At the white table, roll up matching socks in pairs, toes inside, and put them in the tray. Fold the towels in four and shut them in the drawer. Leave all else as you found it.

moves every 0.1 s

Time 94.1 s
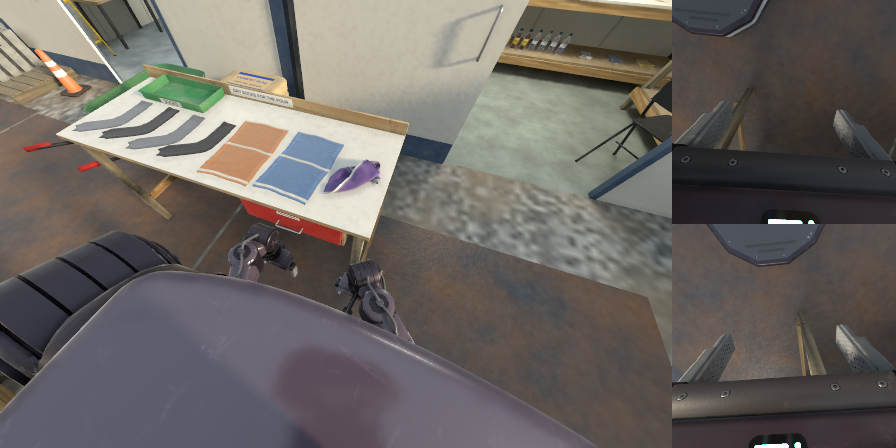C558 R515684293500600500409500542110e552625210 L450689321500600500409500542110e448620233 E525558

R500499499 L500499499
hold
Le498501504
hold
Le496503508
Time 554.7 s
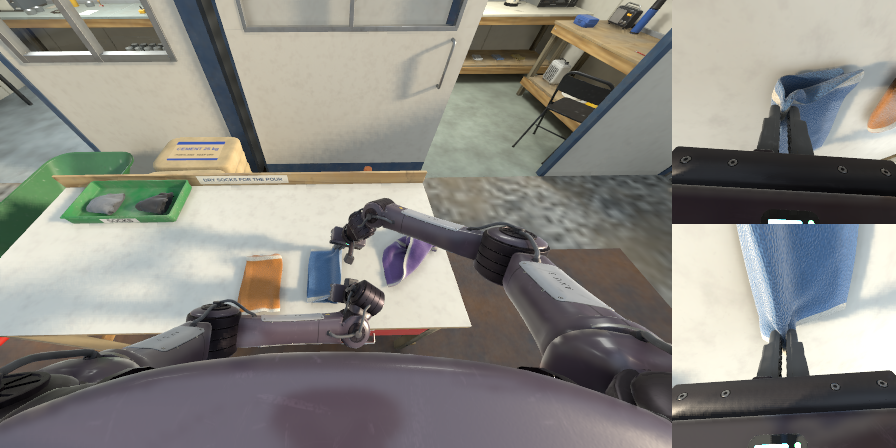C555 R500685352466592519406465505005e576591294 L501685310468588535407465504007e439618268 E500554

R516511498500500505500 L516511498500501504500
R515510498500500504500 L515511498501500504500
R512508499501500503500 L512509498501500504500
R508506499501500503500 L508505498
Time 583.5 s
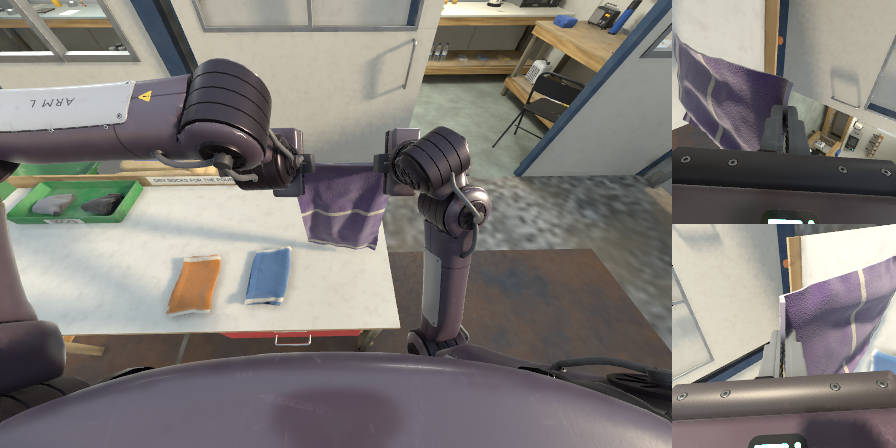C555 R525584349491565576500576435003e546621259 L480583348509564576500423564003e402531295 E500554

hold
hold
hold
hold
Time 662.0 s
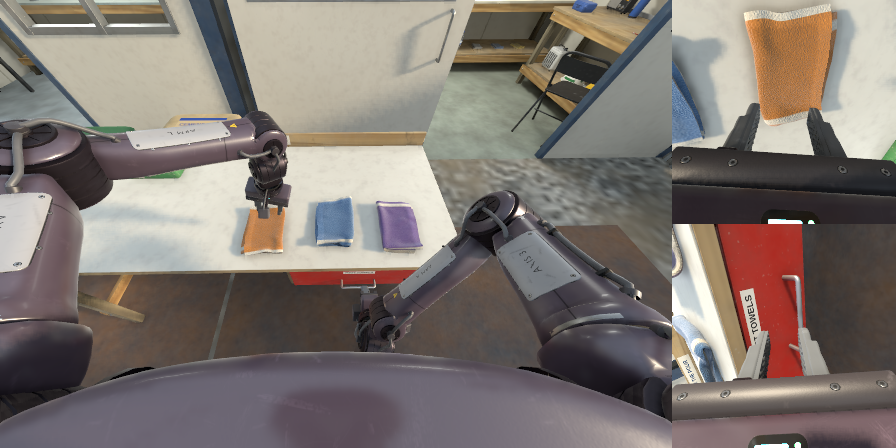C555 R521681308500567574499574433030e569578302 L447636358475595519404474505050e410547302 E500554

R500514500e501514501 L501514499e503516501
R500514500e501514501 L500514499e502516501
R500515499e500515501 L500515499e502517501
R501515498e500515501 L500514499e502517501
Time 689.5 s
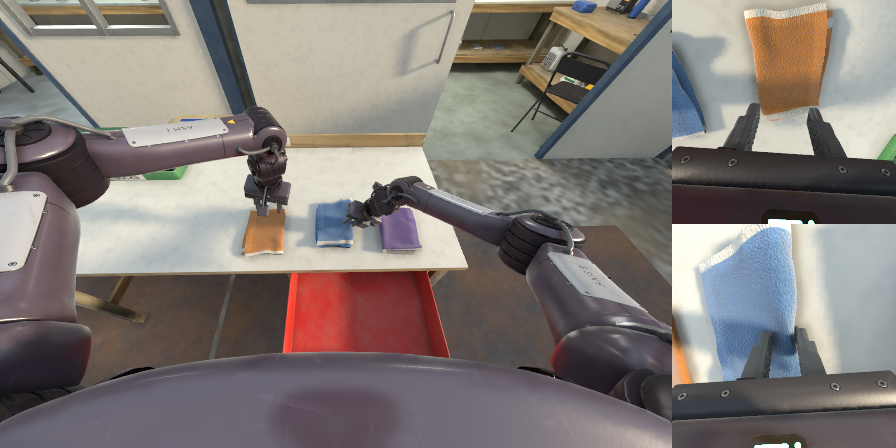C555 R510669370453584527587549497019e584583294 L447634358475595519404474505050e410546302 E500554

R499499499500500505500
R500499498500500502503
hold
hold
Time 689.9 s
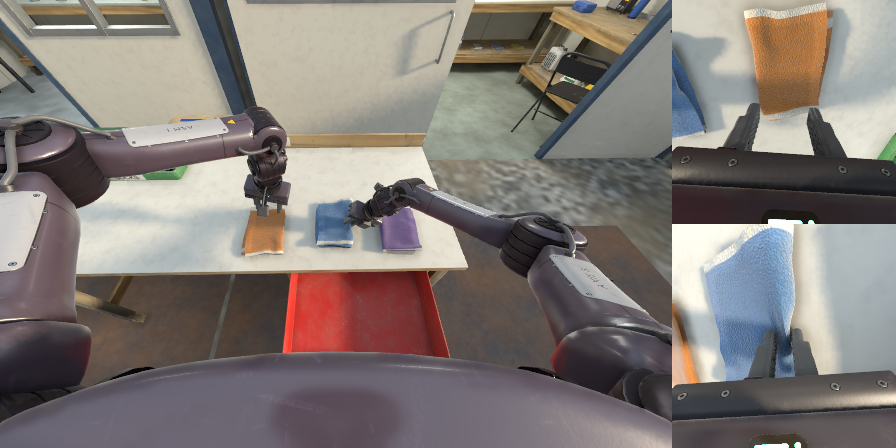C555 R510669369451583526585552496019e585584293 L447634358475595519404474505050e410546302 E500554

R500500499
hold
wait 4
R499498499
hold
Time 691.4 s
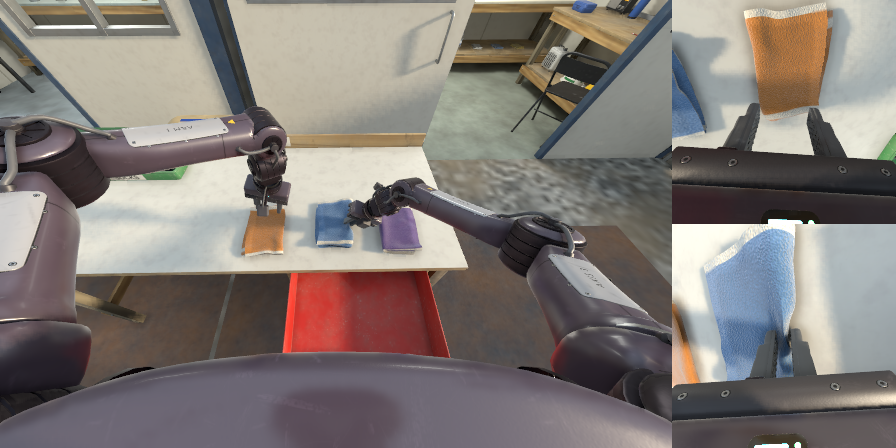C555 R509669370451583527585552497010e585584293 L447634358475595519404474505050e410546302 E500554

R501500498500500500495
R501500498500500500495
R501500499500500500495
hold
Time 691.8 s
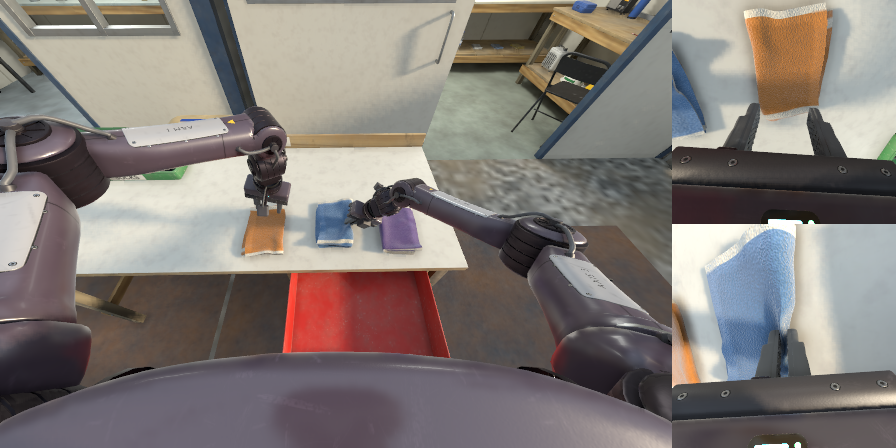C555 R510669370450583527585552497007e585584293 L447634358475595519404474505050e410546302 E500554

hold
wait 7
R499498499500501499500
R498495499
R496491499500500498500
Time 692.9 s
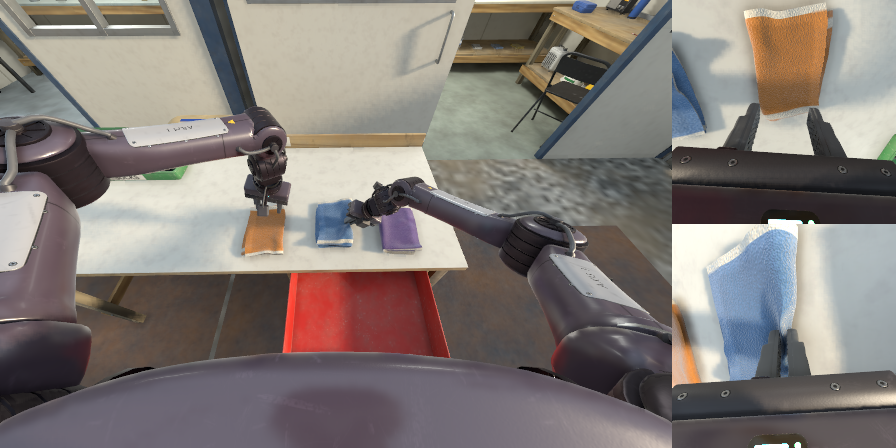C555 R509668370452583527586551496007e585584294 L447634358475595519404474505050e410546302 E500554

R493487499499500498500
R492484499499501497500
R492483498500501497500
R491481498500500497500
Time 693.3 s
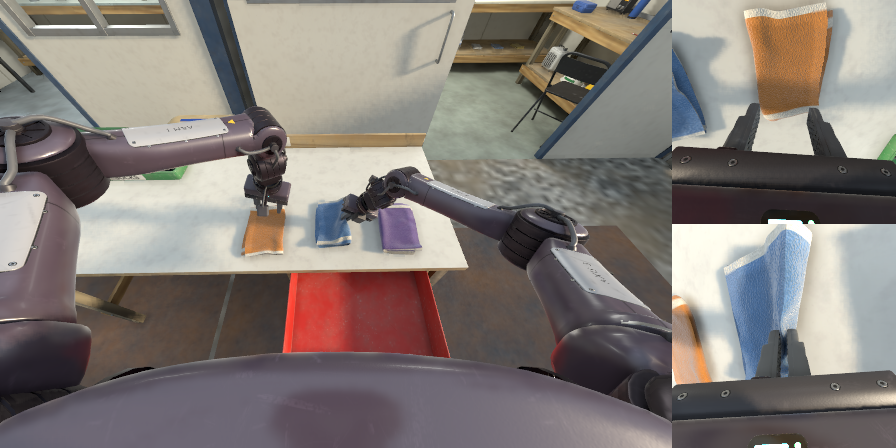C555 R506662369456586527588547495007e584581295 L447634358475595519404474505050e410546302 E500554

R491480497499500496500
R490478497500500495500
R491478496500500494500
R490476496499500494500
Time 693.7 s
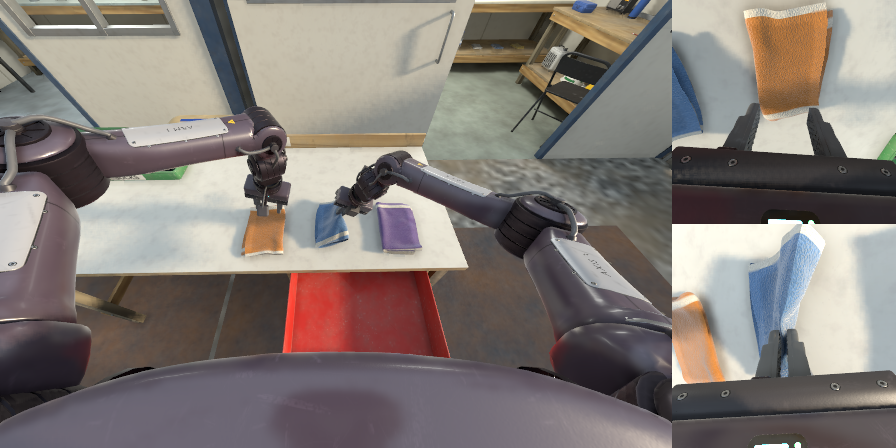C555 R501652369463589526592540495007e581577299 L447634358475595519404474505050e410546302 E500554

R491476496499500494500
R491477495500500494500
R491477495500500494500
R491478496500500495500
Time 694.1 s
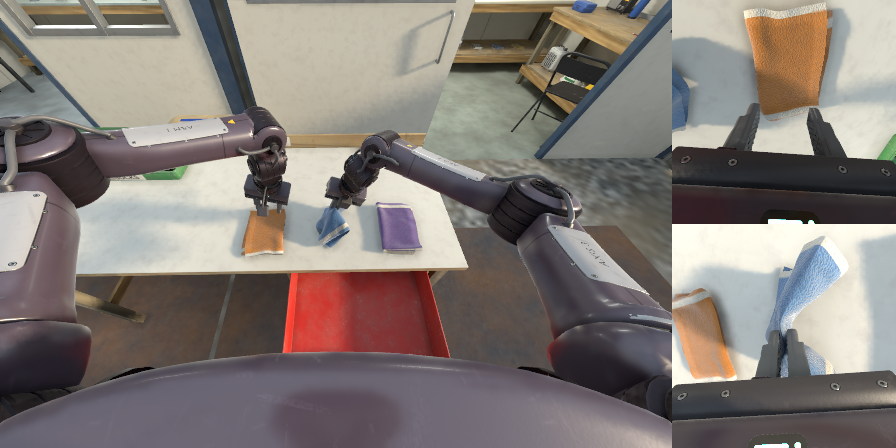C555 R497642367470592526595532495007e576571302 L447634358475595519404474505050e410546302 E500554

R492481496499500495500
R494486497499500496500
R497490498500500497500
hold
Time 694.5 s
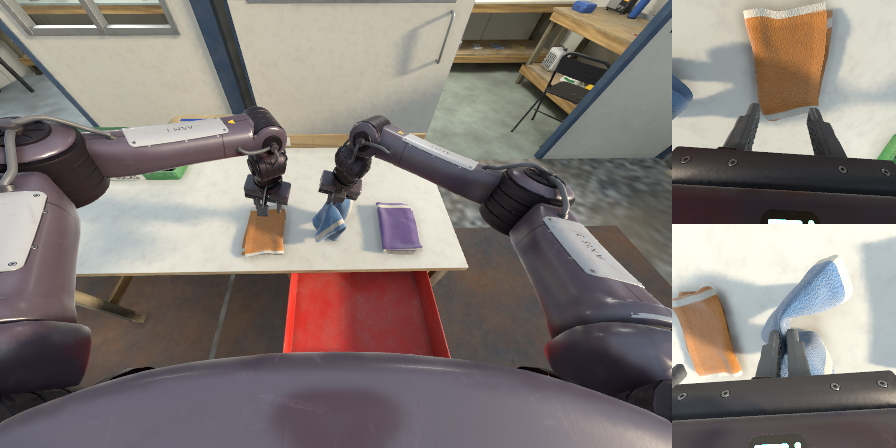C555 R495637367475593525596527495007e572567305 L447634358475595519404474505050e410546302 E500554

R501498498
hold
hold
hold
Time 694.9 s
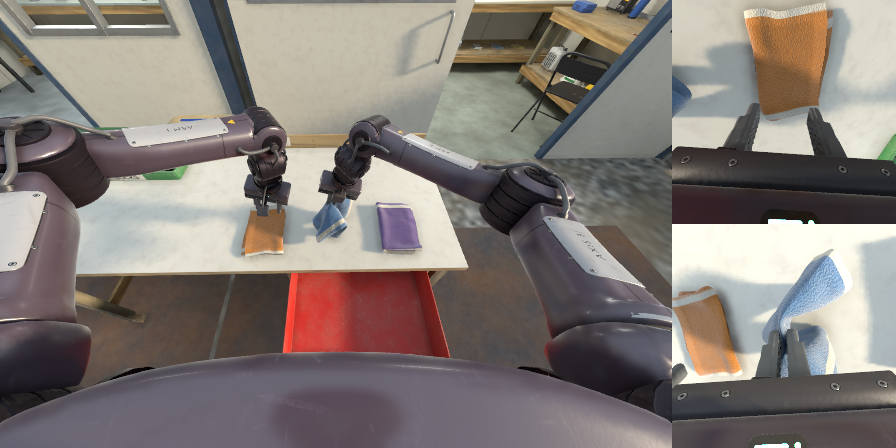C555 R495637367475593525596527495007e572567305 L447634358475595519404474505050e410546302 E500554

hold
hold
hold
hold
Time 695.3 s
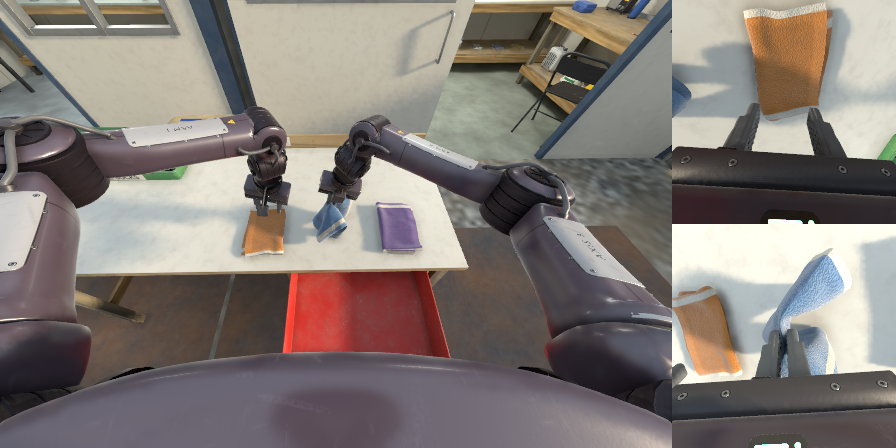C555 R495637367475593525596527495007e572567305 L447634358475595519404474505050e410546302 E500554

hold
hold
hold
hold
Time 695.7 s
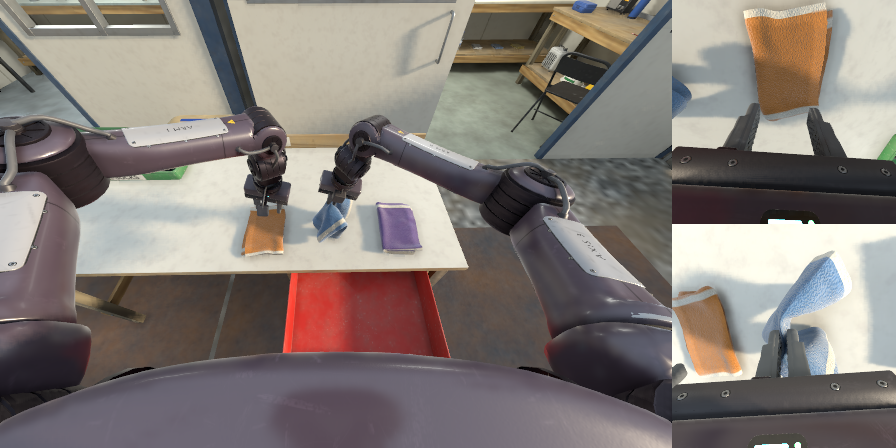C555 R495637367475593525596527495007e572567305 L447634358475595519404474505050e410546302 E500554

hold
hold
hold
hold
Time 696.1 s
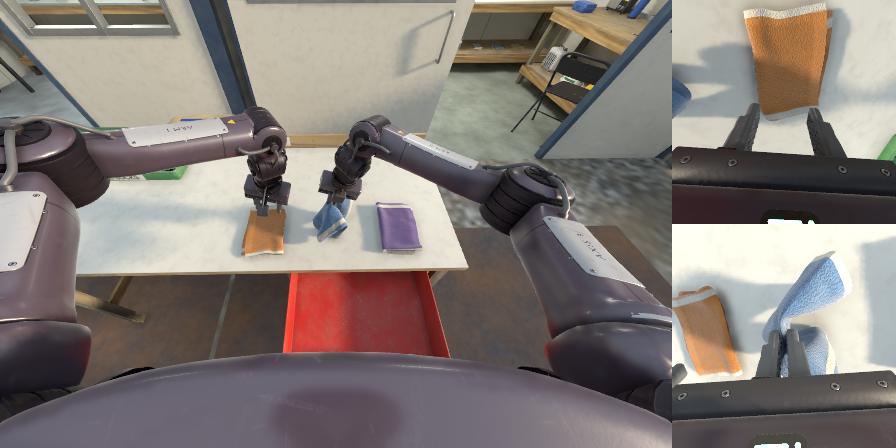C555 R495637367475593525596527495007e572567305 L447634358475595519404474505050e410546302 E500554

hold
hold
hold
hold
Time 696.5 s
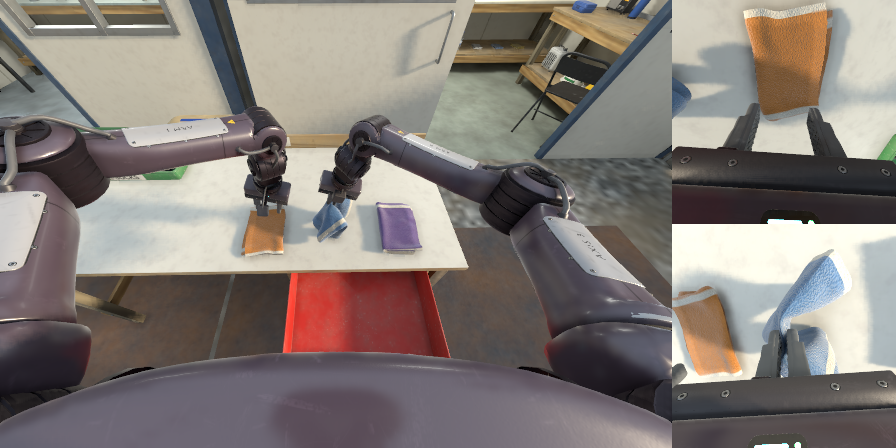C555 R495637367475593525596527495007e572567305 L447634358475595519404474505050e410546302 E500554

hold
hold
hold
hold
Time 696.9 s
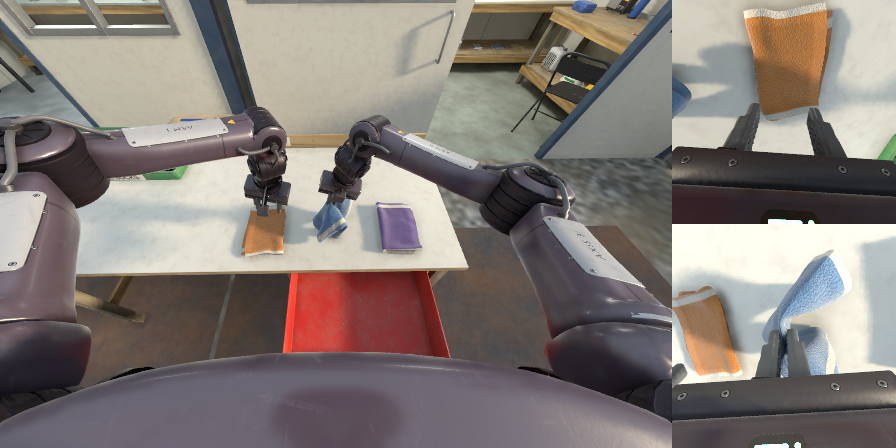C555 R495637367475593525596527495007e572567305 L447634358475595519404474505050e410546302 E500554

hold
hold
hold
hold
hold
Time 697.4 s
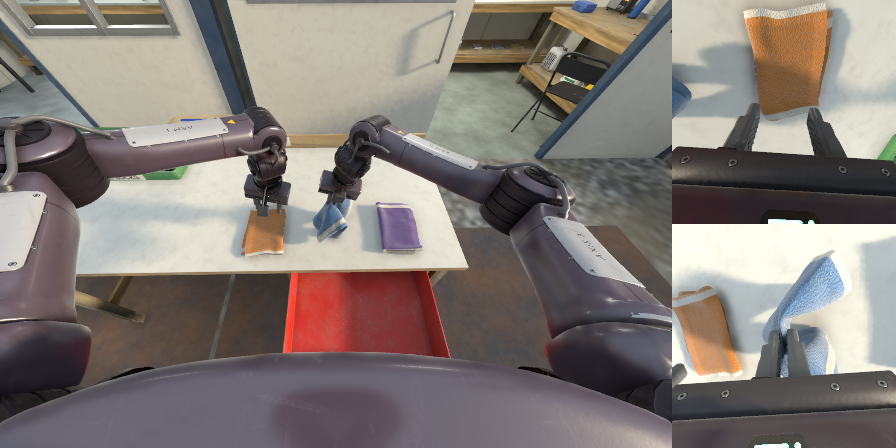C555 R495637367475593525596527495007e572567305 L447634358475595519404474505050e410546302 E500554

hold
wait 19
R503497497500500499500
R506496494
R510494490500499498500
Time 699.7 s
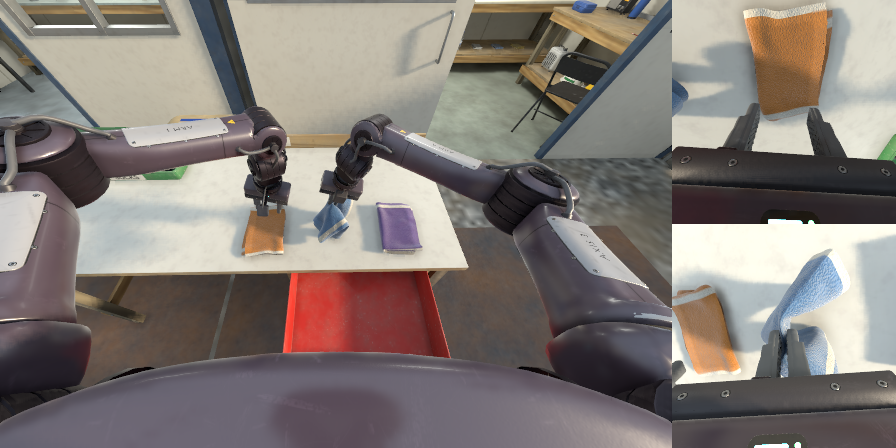C555 R497636365476594525596526495007e573567304 L447634358475595519404474505050e410546301 E500554

R515492486500498497500
R519489483500497496500
R522489480500497496500e519487496
R523492478500498496500e521485495
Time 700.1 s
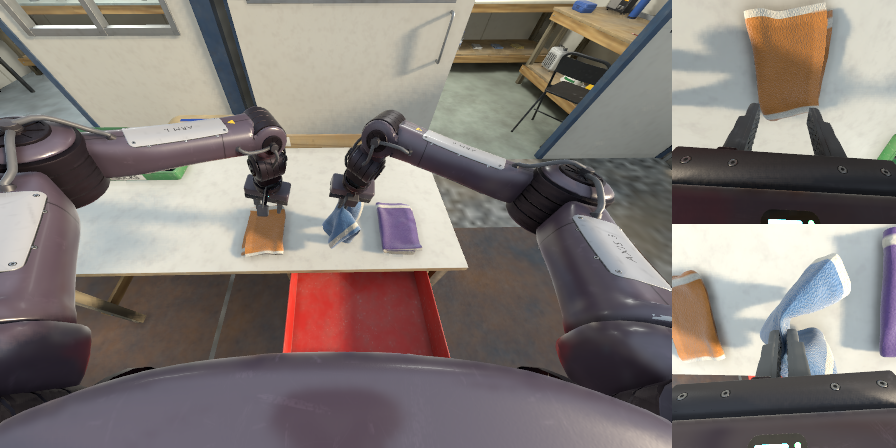C555 R505632358479595525598522499007e580564303 L447634358475595519404474505050e410546302 E500554

R524494476500499496500e521484494
R524496474500499497500e522484492
R523497474500499497500e522484491
R523499474500500496500e520486491
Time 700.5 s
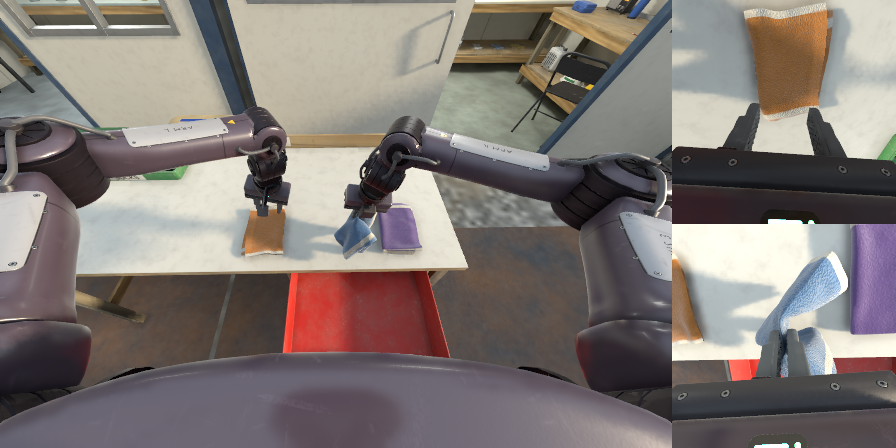C555 R515630347484595525599517500007e591557299 L447634358475595519404474505050e410546302 E500554

R523500474499500496500e519492490
R523499474499500497500e518493489
R523500473500500497500e519488489
R523499474500500497500e518489488
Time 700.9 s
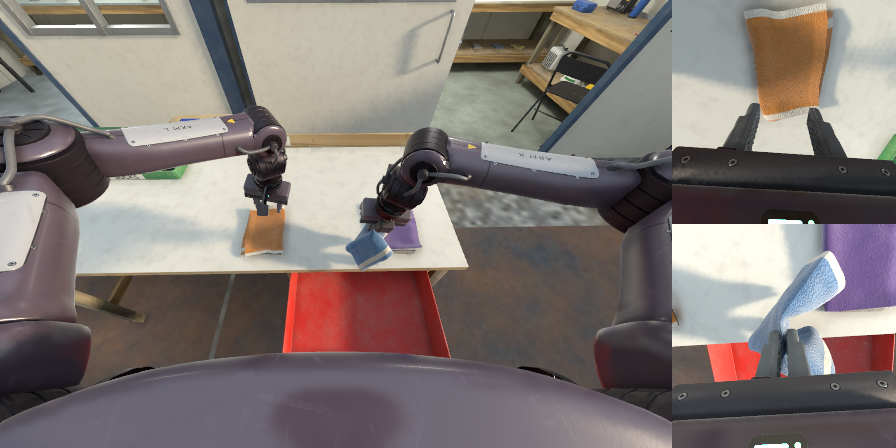C555 R525630336488596525599513500007e600552293 L447634358475595519404474505050e410546302 E500554

R523499474500500497500
R523500473500500496500e517496485 Le503501501
R523501473e515491486
R522501474499500497500e514491485
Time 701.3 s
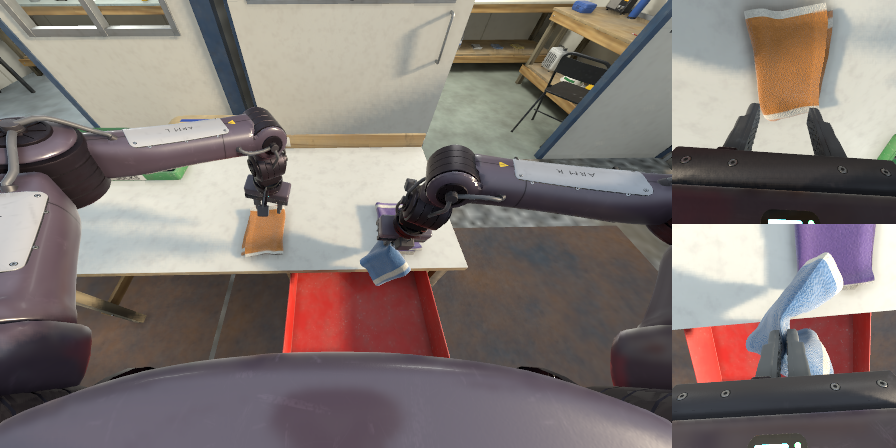C555 R535631325492597525600509499007e608549286 L447634358475595519404474505050e410546302 E500554

R521502473499500497500e515497484
R519503472
R518504471500500498500
R518507471
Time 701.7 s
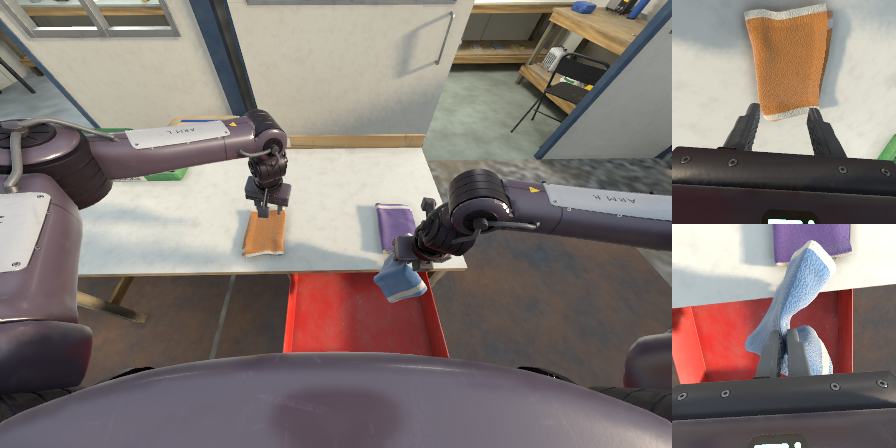C555 R544634312494597524600506499007e615550277 L447635358475595519404474505050e410546302 E500554

R517506471500500498500
R516507471
R515506473500500498500
R512506479
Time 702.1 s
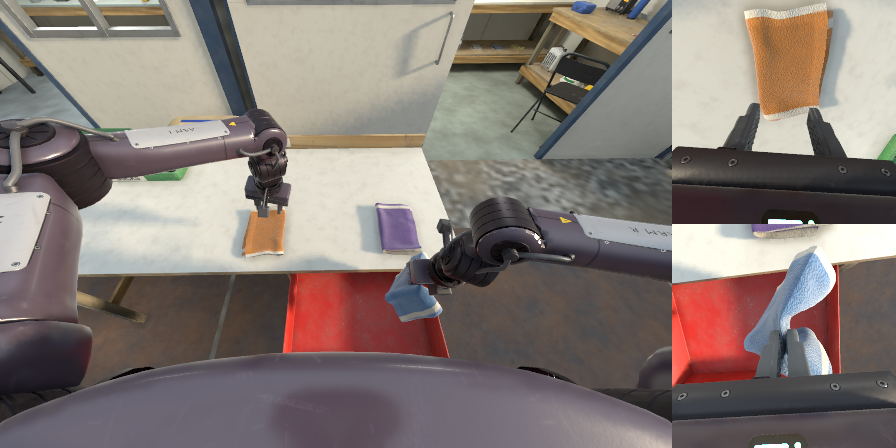C555 R550637301496597524600504499007e622552267 L447635358475595519404474505050e410546302 E500554

R508505485
R506505489
R505505490e505517486
R507509489500500499500e505520484
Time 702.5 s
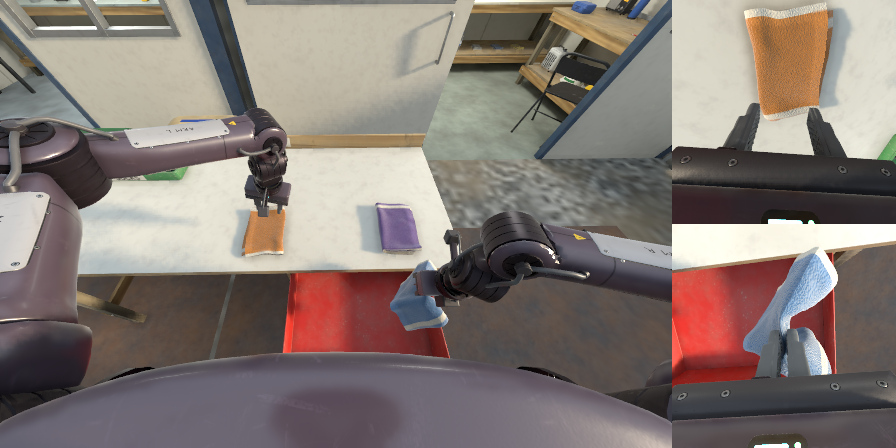C555 R554639296496597524600504499007e625555260 L447634358475595519404474505050e410546302 E500554

R509516487500500498500e505513486
R506522490
R504528494
R504531497500500498500
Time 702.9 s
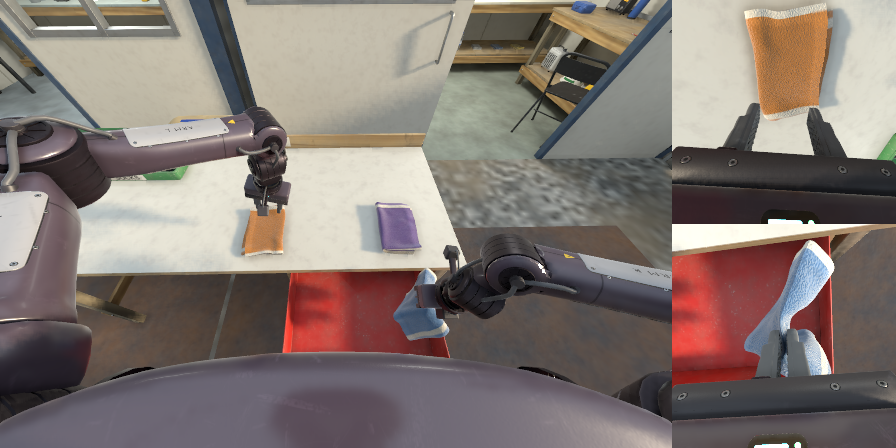C555 R556650293498597524600502499007e626559255 L447634358475595519404474505050e410546302 E500554

R503532498
R501532499
R502531499501500499500
R502527499
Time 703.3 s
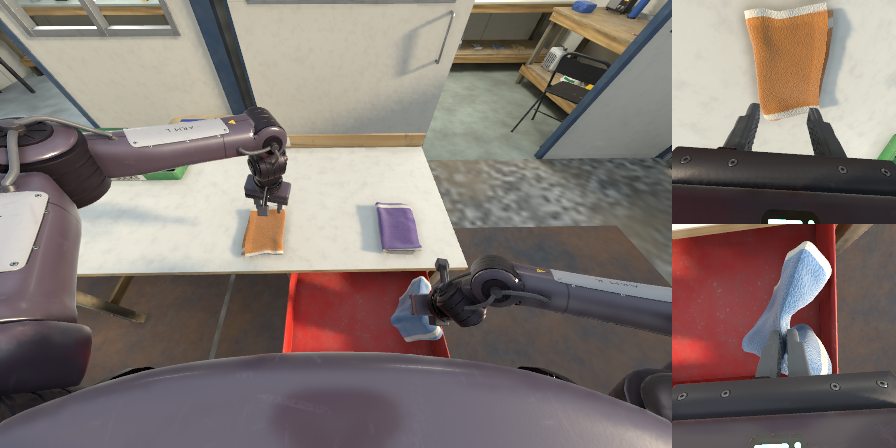C555 R558664293500597524600500499007e625564255 L447634358475595519404474505050e410546302 E500554

R501523499500500499500
R501518499
R501512499
R500505499
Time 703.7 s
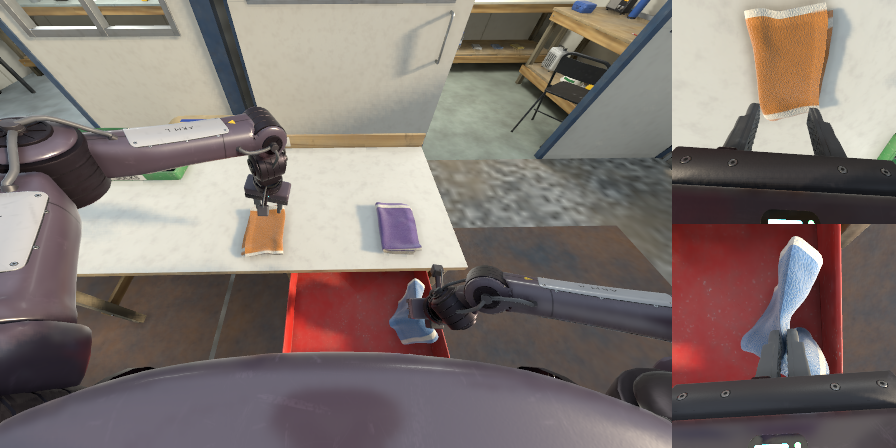C555 R558672293500597524600500499007e624567256 L447634358475595519404474505050e410546302 E500554

R499501499
hold
hold
hold
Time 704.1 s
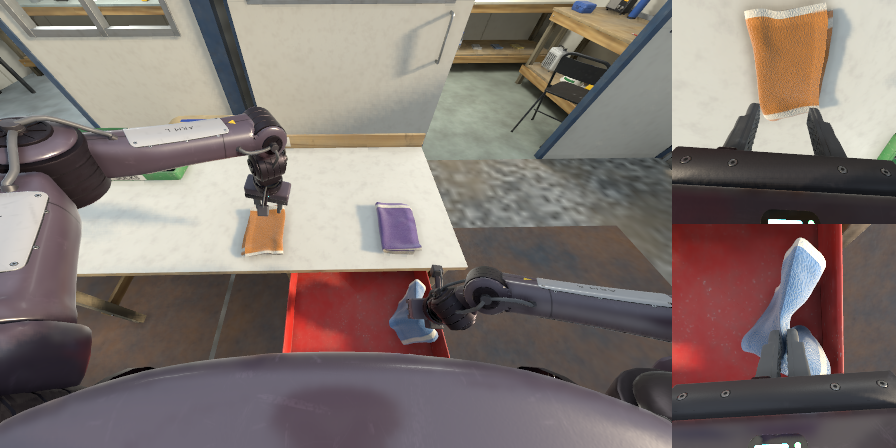C555 R558672293500597524600500499007e624567256 L447634358475595519404474505050e410546302 E500554

hold
R500499499
hold
hold
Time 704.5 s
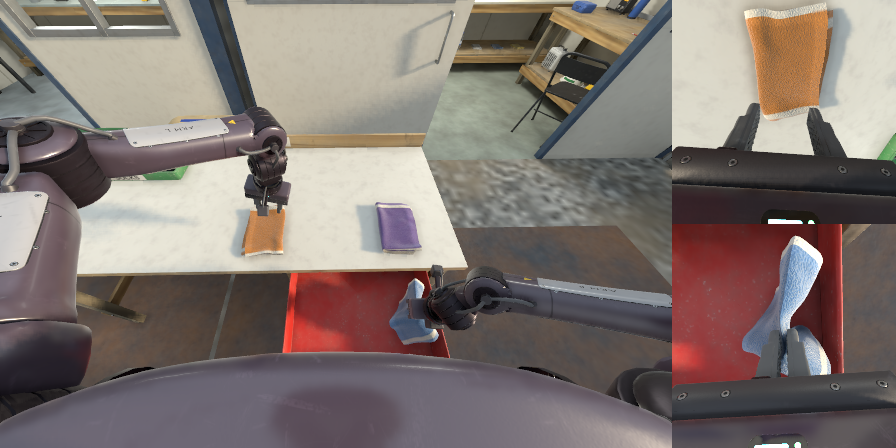C555 R558672293500597524600500499007e624567256 L447634358475595519404474505050e410546302 E500554

hold
hold
hold
hold
